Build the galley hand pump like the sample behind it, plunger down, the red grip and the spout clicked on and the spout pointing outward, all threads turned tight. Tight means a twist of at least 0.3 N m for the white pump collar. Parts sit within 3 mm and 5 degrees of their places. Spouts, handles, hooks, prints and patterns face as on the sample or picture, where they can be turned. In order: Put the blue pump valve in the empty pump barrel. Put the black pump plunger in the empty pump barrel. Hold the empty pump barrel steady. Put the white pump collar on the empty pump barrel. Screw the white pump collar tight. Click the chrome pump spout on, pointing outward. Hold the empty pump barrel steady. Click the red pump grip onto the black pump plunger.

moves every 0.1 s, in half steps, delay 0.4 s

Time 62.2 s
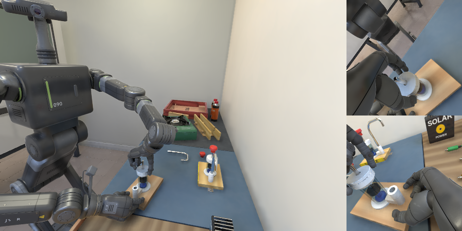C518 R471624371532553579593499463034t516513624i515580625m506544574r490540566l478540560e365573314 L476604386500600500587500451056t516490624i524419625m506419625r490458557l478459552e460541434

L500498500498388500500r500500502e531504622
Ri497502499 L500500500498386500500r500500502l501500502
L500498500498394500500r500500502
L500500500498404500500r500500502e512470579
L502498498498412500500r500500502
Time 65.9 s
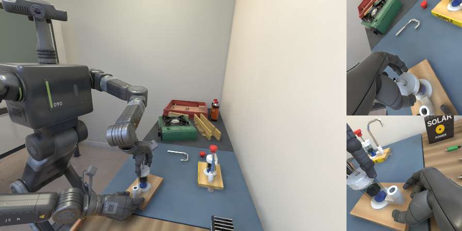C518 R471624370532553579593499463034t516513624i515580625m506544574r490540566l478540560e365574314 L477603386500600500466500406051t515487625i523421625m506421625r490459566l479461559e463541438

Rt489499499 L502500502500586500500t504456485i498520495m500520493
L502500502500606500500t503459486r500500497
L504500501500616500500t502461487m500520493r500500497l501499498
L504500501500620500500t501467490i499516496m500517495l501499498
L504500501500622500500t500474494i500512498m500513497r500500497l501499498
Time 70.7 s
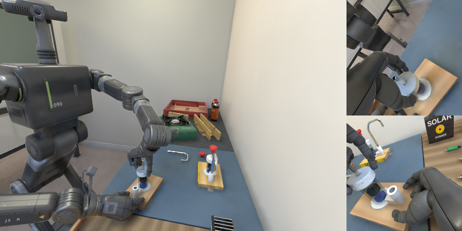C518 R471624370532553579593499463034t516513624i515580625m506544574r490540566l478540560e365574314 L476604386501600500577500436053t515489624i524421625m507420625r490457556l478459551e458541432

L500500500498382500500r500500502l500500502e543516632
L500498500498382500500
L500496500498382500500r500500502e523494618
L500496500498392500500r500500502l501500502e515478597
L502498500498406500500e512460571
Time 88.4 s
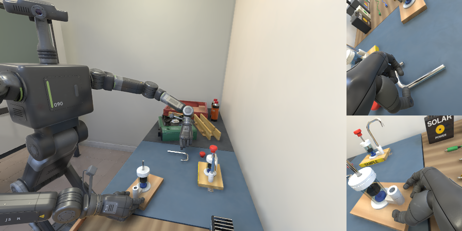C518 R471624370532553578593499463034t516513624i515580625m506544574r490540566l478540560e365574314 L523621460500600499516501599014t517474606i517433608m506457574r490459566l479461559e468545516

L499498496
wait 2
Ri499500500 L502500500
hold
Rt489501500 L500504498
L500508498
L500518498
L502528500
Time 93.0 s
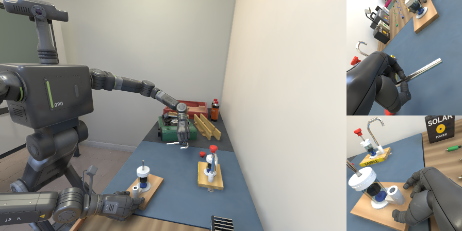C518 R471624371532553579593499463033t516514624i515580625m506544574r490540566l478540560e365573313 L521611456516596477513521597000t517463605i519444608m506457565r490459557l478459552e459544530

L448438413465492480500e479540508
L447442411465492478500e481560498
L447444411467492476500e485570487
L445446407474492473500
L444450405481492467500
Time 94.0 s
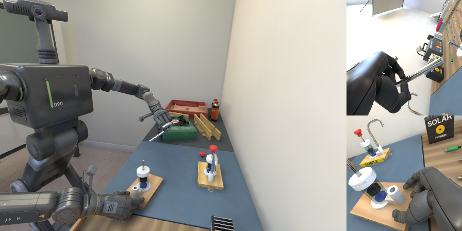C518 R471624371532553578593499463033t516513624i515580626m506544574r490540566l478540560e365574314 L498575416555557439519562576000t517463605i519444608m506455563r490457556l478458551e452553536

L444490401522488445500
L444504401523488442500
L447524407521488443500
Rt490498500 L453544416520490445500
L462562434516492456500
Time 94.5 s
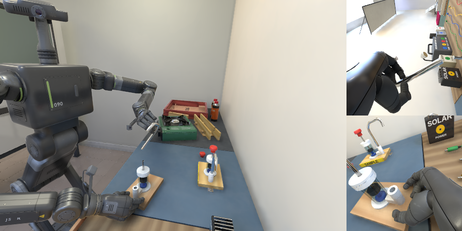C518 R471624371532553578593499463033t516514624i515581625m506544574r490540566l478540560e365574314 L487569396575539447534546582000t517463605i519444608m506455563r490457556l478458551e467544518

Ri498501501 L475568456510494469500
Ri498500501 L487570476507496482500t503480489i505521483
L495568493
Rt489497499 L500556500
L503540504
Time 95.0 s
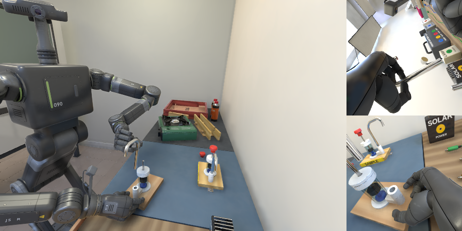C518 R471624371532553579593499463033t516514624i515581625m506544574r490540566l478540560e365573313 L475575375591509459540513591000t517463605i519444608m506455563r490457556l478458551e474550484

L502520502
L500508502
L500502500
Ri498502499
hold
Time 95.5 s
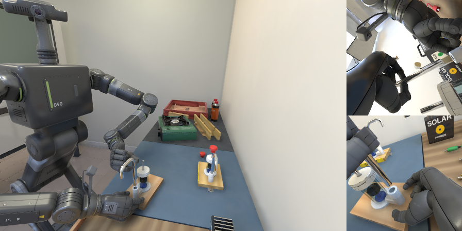C518 R471624370532553578593499463033t516513625i515580626m506544574r490540566l478540560e365574314 L473590372592502461539507592000t517463605i519444608m506455563r490457556l478458551e470559478

hold
Ri498502500
L505498503
hold
hold
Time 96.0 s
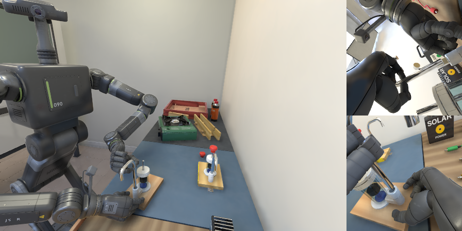C518 R471624370532553579593499463033t516514624i515580625m506544574r490540566l478540560e365574314 L473591371592503461539507592000t517463605i519444608m506455563r490457556l478458551e470560478

hold
L502502502500504500500
L503506504500510502500
L505506503503514504500
Rt489496499 L505506503503514504500t504481489i505521482
hold
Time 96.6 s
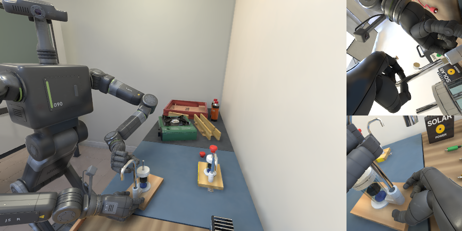C518 R471624370532553579593499463033t516514624i515580625m506544574r490540566l478540560e365574314 L474591372592503461539507592000t517463605i519444608m506455563r490457556l478458551e470560478

hold
hold
hold
Ri497501500 L502502502502500500500
L502506500502500498500
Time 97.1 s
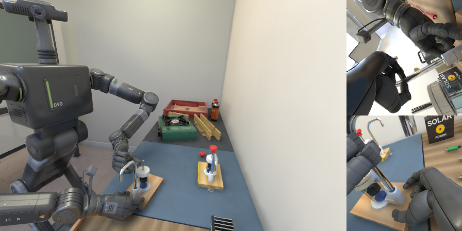C518 R471624370532553579593499463033t516514624i515580625m506544574r490540566l478540560e365574314 L474593372588505453547506588000t517464605i519444607m506455563r490457556l478458551e471558482

L500508500
L500510500
L500510502
Ri498502500 L500510502
Rt489497499 L500506500
L502502500
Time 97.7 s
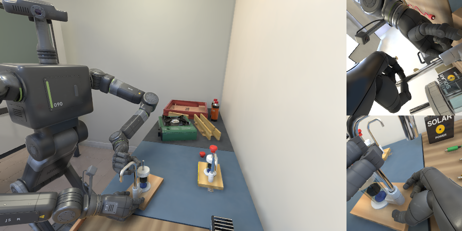C518 R471624370532553578593499463034t516513624i515580625m506544574r490540566l478540560e365574314 L474594372588504453547505588000t517464605i519444607m506455563r490457556l478458551e471558481

hold
hold
L502500502502498500500
L502504502
Ri498503500 L500506500500500500500t504481491i505521482
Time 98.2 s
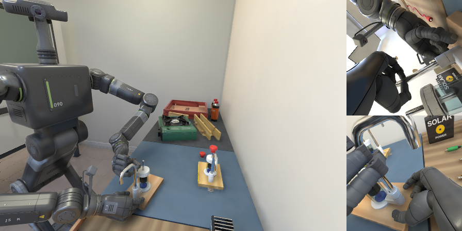C518 R471624370532553578593499463034t516513624i515580625m506544574r490540566l478540560e365574314 L474596372588504453547505588000t517464605i519444607m506455563r490457556l478458551e471559481

L500510500
L500514500
L502518502
L502520502
Rt489497499 L500526502
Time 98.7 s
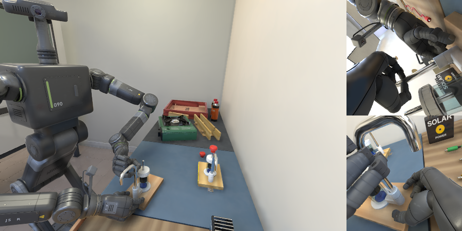C518 R471624370532553578593499463034t516513624i515580625m506544574r490540566l478540560e365574314 L474597372588504453547505588000t518464605i519444607m506455563r490457556l478458551e470560481

L500528502
L502528502t505479486i505520485
L502524502
L502518502
Ri498501500 L502508502
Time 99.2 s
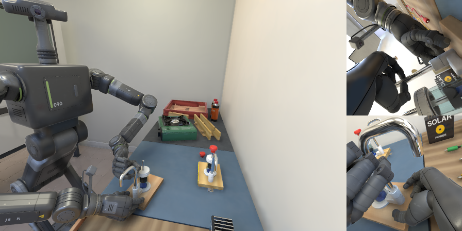C518 R470624371532553578593499463033t516514624i515581625m506544574r490540566l478540560e365574314 L474598372588503453547505588000t516464605i519444607m506455563r490457556l478458551e470561480

L502498502
Rt489496499 L502494502
L502492502
L502492502
hold
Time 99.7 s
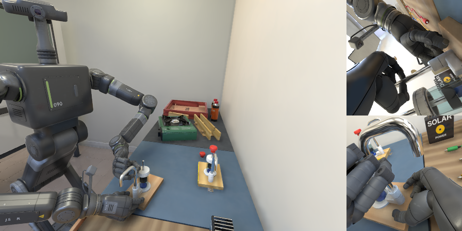C518 R470624371532553578593499463033t516514624i515581625m506544574r490540566l478540560e365574314 L474599372588504453547505588000t514463605i519444607m506455563r490457556l478458551e470562480

hold
L502496502t502489494i503512493
L500498502t499500500i500501500
Rt488498500 Lt500501500i500499500
L502500502500500502500t500501500i500499500
L498500502t500502500i500499499
L493500505t500503501i500498499
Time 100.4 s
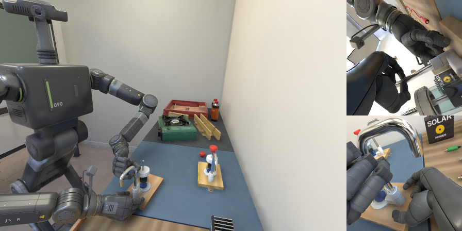C518 R471624370533553578593499462034t516513624i515580625m506544574r490540566l478540560e364574314 L474598372588504453547504588000t516463605i519444607m506455563r490457556l478458551e470561481

Ri497502500 L480496512t500509501i499490499m500501504r500500503l501502502
L471494520t500514501i498485500m500500506r500501504l500501503
L467484527496500503500t499516503i498482500m500500506r500502507l501502506
Rt489497498 L472474532493496507500t499512503i498487503m500500506
L493452538485492519500t499508502m500501505r500500503l500500503
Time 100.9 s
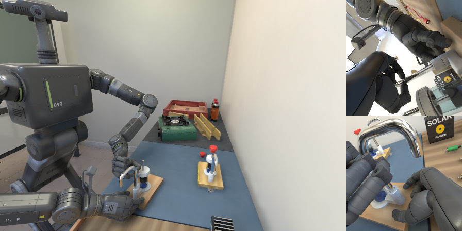C518 R471624370532553579593499463033t516514625i515580625m506544574r490540566l478540560e365574313 L473598372588505453547505588004t516466606i518441607m506455563r490457556l478458551e470561481

Rt489496498 L516432542475488529500t500504501m500501504r500500502l500500502
L538416546467484539500r500500502l500500502
L549412549464480544500m500500501
Ri498503500 L558418556462480544500e498474564
L564436563462480544500r500501501
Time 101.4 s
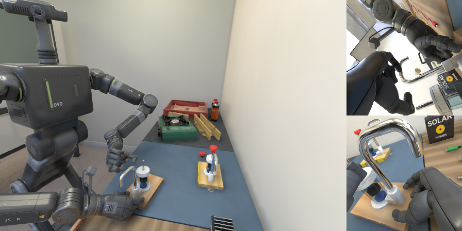C518 R471624370532553578593499463033t516514624i515580626m506544574r490540566l478540560e365574314 L466593379589508455544512589032t515485609i516421610m506456572r490459563l479460557e470561486

Rt489497500 L573456571462480544500
Rt489498500 L581472578462480544500
L585482581462480544500
L586486583460480547500
L586490583460480547500
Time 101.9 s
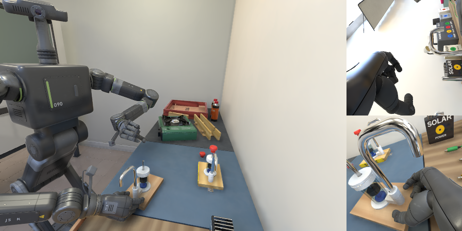C518 R471624370533553578593498462034t516513624i515580626m506544574r490540566l478540560e364574314 L478574392589528463519550584034t515487609i515420610m506456574r490459565l479460559e469556503

L584494583462478546500
L584504581462478544500
L584516581462480544500
Ri498502499 L581532580462480546500
Rt489496499 L581538578462480546500
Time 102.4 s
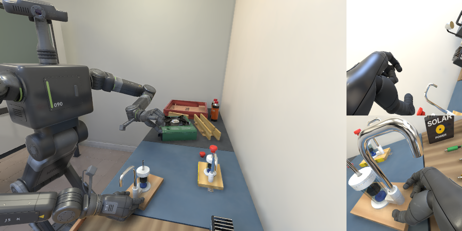C518 R470624370532553578593499463033t516514625i515580626m506544574r490540566l478540560e365574313 L498570412579549464481576563034t515487609i515420610m506456574r490460566l479460559e462551523

L581544578462480546500e479484529
L581544578462480544500
L579546578462480544500
L574550575462480544500
R494522501 L569560570462480546500
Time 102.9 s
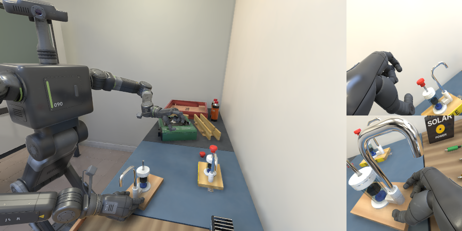C518 R470624371532553578593499463034t516514625i515581625m506544574r490540566l478540560e365574313 L517575432563565458442576530034t515487609i515420610m506456574r490460566l479460559e454547535

L561574561462480546500e511492492
Ri498501501 L553588553464480546500e521492482
L550594547464480544500e520502478
L544596544464480544500e521518471
L539590541467482541500e517522472
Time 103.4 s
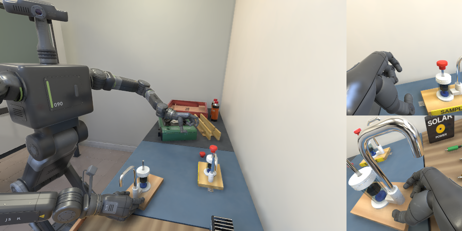C518 R471624371532553578593499463034t516514624i515581625m506544574r490540566l478540560e365573313 L535588451545570444415552496034t515487609i515420610m506456574r490460566l479460559e451546539

L531570531476486531500e513522475
L520548520482490522500e510518480
L510524508
L505508503
Ri498501499
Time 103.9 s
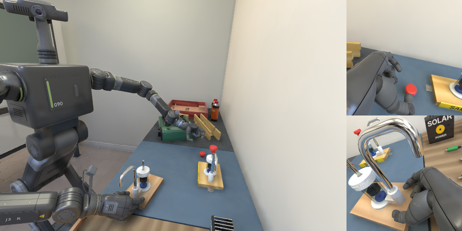C518 R471624371532553578593499463034t516513624i515580626m506544574r490540566l478540560e365574314 L546610463530564429405512471034t515487609i515420610m506456574r490460566l479460559e455548534

L502498498500498500500
hold
hold
Rt489498499 Lt500500501i500499502
Lt501504507i499493509
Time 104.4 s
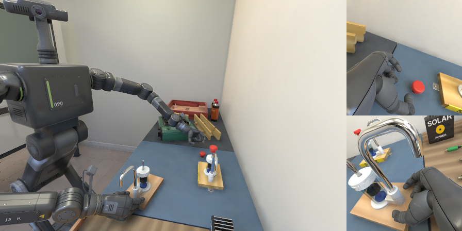C518 R471624371532553578593499463034t516513624i515580626m506544574r490540566l478540560e365574314 L549617466527560425406500467034t515487609i515420610m506456574r490460566l479460559e456551531

Lt502512513i499484514
Lt501520513i500479511
Lt498521507i501484505
Ri498500500 Lt500514501i501491500
Lt499507499
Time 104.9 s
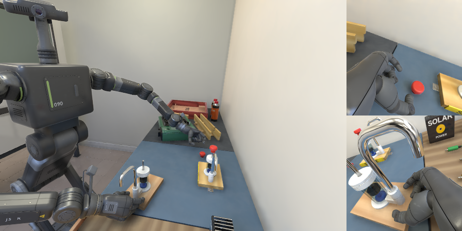C518 R471624371532553579593499463034t516513624i515581625m506544574r490540566l478540560e365573313 L549617466527560425406500466038t516489613i515415616m506456574r490460566l479460559e457550531

Ri497499500
hold
Lt499490502i500505502
Ri498499501 L501502496t500486502i500511502
L502506491t500486501i500511501
L505510485t500491500i500512500
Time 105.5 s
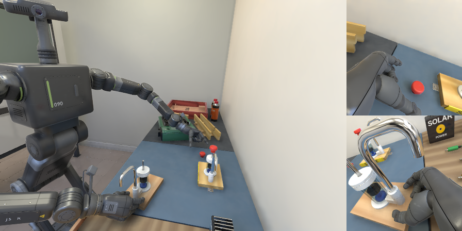C518 R471624371532553578593499463034t516513624i515581625m506544574r490540566l478540560e365573313 L549616466527560425406500466072t516513623i515394624m506456574r490460566l479460559e457550531

Rt490499500 L507512482t500495500i500510500e513502483
L508514480i500512500
Rt490500499i498500499 L508514480t500499498i500505500
L507514482t500493499i500504500
L506514480t500498500i500504500
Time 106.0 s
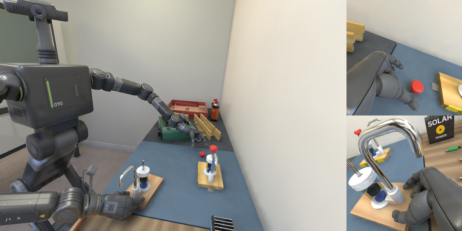C518 R471624371532553578593499463034t516513624i515580626m506544574r490540566l478540560e365574314 L549618464527560425406500466052t515498626i515407625m506456574r490460566l479460559e457551530

L506514480t500484500i501519498m500500498r500499498l500500499
L508514478t500498500i500502500m500500501r499500500l500501500e513502475
L506514480t500497500m500500501r500500501e514500477
L507510482t500502500r500500501e510502480
Rt490500500 L504512487
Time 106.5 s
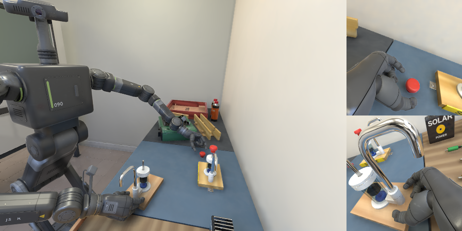C518 R471624371532553578593499463034t516513624i515581625m506544574r490540566l478540560e365574313 L551621460527560425406500466040t515492624i515418626m506456574r490460566l479460559e460554525

L504506491
hold
hold
Ri499499499
hold
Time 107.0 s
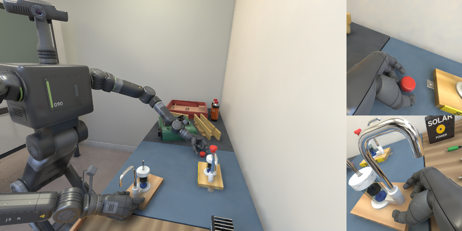C518 R471624371532553578593499463034t516513624i515581625m506544574r490540566l478540560e365573313 L552624456527560425406500466034t515487625i515420626m506456574r490460566l478461559e462555520

hold
Ri498498500
L500498498
L498498498
Rt489499499i498498501
hold
Ri498498500
Ri498498500
hold
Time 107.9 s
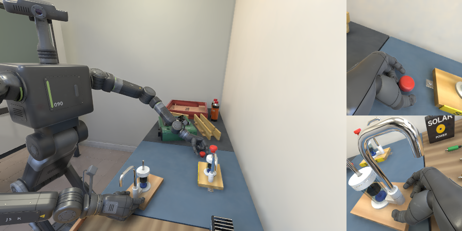C518 R471624371532553578593499463034t517513625i515581625m506544574r490540566l478540560e365573314 L552625455527560425406500466034t515487625i515420626m506456574r490460566l478461559e462555520

Lt500496500i500503500
Lt500493500i500505500
Rt489500498 Li500505500
Lt500495500i500505500
Rt489501498i498499499 Lt500495500i500505500
Lt500495500i500505500
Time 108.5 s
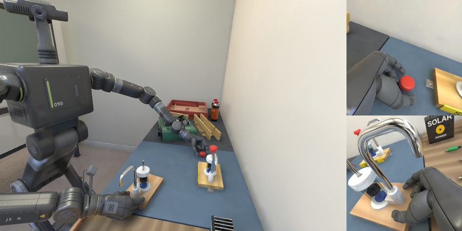C518 R471624371532553578593499462034t517512625i515580626m506544574r490540566l478540560e365574314 L552625455527560425406500466032t515485625i515421626m506456574r490460566l478461559e462555520

Lt500495500i500505500
Ri498499500 Lt500495500i500506500
Lt500498499i500502499
Rt490502500 Lt501482495i502517495m500500498r500500499l501499499
Rt489502500 Lt503467487i505531487m500500497r500500497l501499498
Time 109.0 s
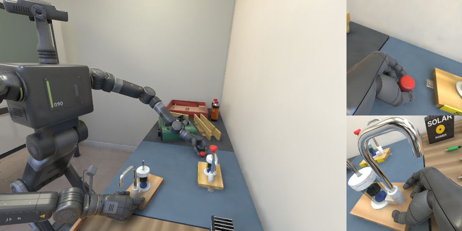C518 R471624371532553578593499463035t516512624i515580625m506544574r490540566l478540560e365574314 L552625455527560425406500466020t515477625i515429626m506456574r490460566l478461559e462555520

Lt505456480i507541480l501499497
Lt505458480m500500497r500500497
L502496498m500500497r500500497l500500498
L500490498500502502500i508541479m500500497r500500497l500500498
L495476493500506502500m500500497r500500497l500500498
L487462484500512500500e509460513
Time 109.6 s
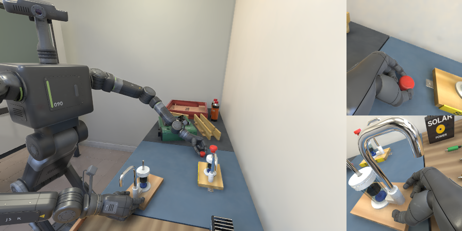C518 R471624371532553578593499463034t516513624i515581625m506544574r490540566l478540560e365574314 L552625455527560425406500466015t515473624i515432625m506456572r490460564l479460557e462555520

L467452468500518500500i508542479m500500497r500499497l500499498e511448514
L449448451500524500500
Ri497498500 L432448436500526500500t504460481m500500497l500499498
L422452428500528500500m500500497r499499498l500499498e507446507
L417452423500528500500e510446500
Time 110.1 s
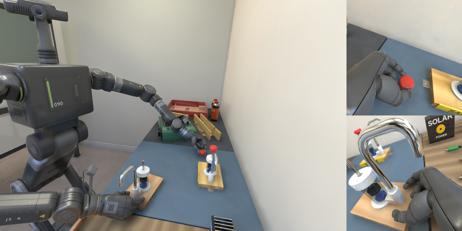C518 R471624371532553578593499463034t516513624i515581625m506544574r490540566l478540560e365573313 L551621454524560424405500470014t516472624i515431625m507456568r490460560l479460554e463551521

Ri498497500 L419452422500530500500e509454496
L419452420500530502500m500499499r500498499e509462492
L419450422500530500500e510460488
L419452422500528500500e513460481
L419454422500528500500
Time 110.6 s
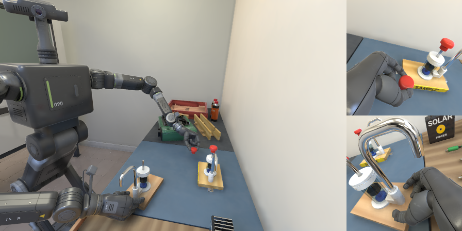C518 R471624371532553578593499463034t516513624i515581626m506544574r490540566l478540560e365573314 L534608439508560421400500491014t515472624i515431625m507456563r490458556l478459551e465537524

L421452422500528500500
L421452422500530500500e517454462
Rt490501499 L419454422500530502500e515452454
L419454422500528502500e516454448
Ri498498499 L422456424500528500500e514452446
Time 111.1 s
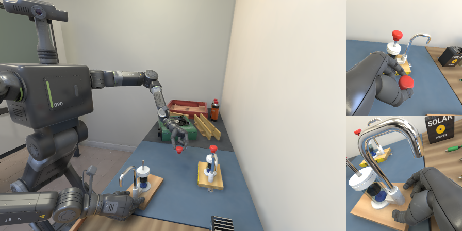C518 R471624371532553578593499463034t516513624i515580626m506544574r490540566l478540560e365574314 L513597419488561421401500515014t515472624i515431625m507455563r490457556l478458551e468527520

L422460426500528500500e513462442
Rt490502499 L429474433500528500500e512478447
L442488442498526502500e511496453
Ri499497500 L456502456498522500500e510510467
L472508473500514500500e508520478
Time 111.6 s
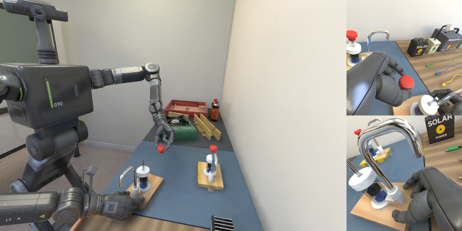C518 R471624371532553578593499463034t516513624i515580626m506544574r490540566l478540560e365574314 L492585400469561427408500538014t515472624i515431625m507455562r490457556l478458551e472515509

L487506486500508500500e504516491
hold
Ri498497500
hold
hold
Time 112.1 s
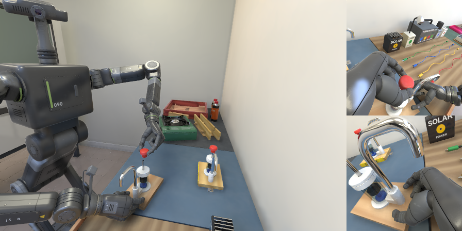C518 R471624371532553579593499463034t516513624i515581625m506544574r490540566l478540560e365574314 L478583388456561434417500556014t515472624i515431625m507455562r490457556l478458551e474513498

hold
Ri498497500 L500502500
L500506502
L500512502
Ri498497499 L500516502
L500518502
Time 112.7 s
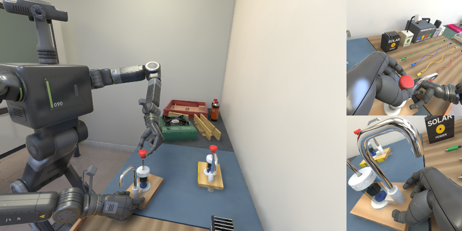C518 R471624371532553578593499463034t516513624i515580625m506544574r490540566l478540560e365574314 L477583387454560435418500557014t515472624i515431625m507455562r490457556l478458551e475514498

L500518502
Rt489502500 L502514500
L502512500
Ri497496500 L500508500
L500506500
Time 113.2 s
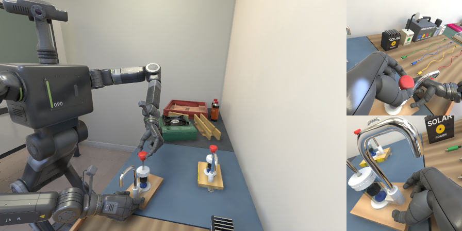C518 R471624371532553579593499463034t516513624i515580625m506544574r490540566l478540560e365574314 L477586387454560435418500557014t515472624i515431625m507455562r490457556l478458551e475517498

hold
hold
Ri498497500
Rt490501498
hold
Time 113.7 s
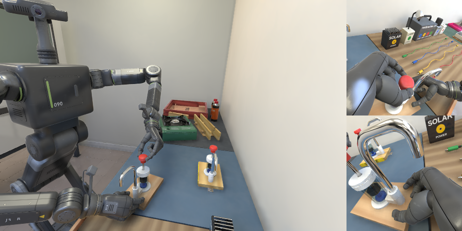C518 R471624371532553579593499463033t516514625i515580625m506544574r490540566l478540560e365573313 L477589387454560435418500557014t515472624i515431625m507455562r490457556l478458551e475520498

L500500502
L500504502
Rt490502499i498498500 L500508500
L502514500
L502518500
L502526502
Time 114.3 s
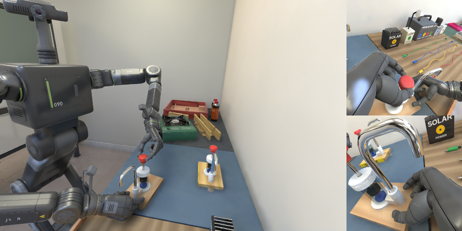C518 R471624371533553578593498463034t516513624i515579625m506544574r490540566l478540560e365574314 L477589388455560435418500557014t515472624i515431625m507455562r490457556l478458551e475520498

Rt490502499i499499499 L500532502
L498536502t503459480
L498538500
hold
L496528503
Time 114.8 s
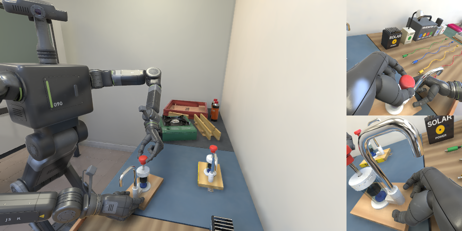C518 R471624371533553578593498462033t516513624i515580626m506544574r490540566l478540560e365574314 L478591387455560434418501557015t518473624i516431625m507455562r490457556l478458551e475523499

Rt489500500i498496500 L495518503
L494506501
Rt489500500 L494496501
L496490501
Rt489500499i498497500 L498488500
